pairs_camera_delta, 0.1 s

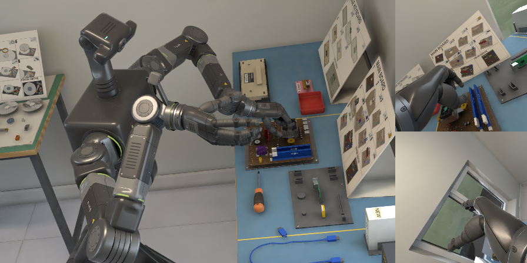R 104 -47 1368, 95 -28 11, 26 58 -77, 96, tips 15 -12 123, 21 106 124, 4 106 125, -13 107 122, -28 104 102. L 294 0 2137, 53 69 49, -85 43 30, 8, tips 15 -30 124, 16 -64 125, 6 -43 73, -10 -40 66, -21 -39 59. Base. Camera 1435, -16 -79 -59

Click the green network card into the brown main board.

R: position x=+0 y=+0 z=+0 | L: position x=+17 y=+22 z=-36 rotation rx=+0.1 ry=+0.0 rz=+0.0 grip=+1 thumb thumb_x=+0 thumb_y=+1 thumb_z=+0 index index_x=-1 index_y=+0 index_z=+1 middle middle_x=+0 middle_y=+0 middle_z=+2 ring ring_x=-1 ring_y=+0 ring_z=+1 little little_x=+0 little_y=+0 little_z=+1 | base forward=+0 left=+0 turn_left=+0.0
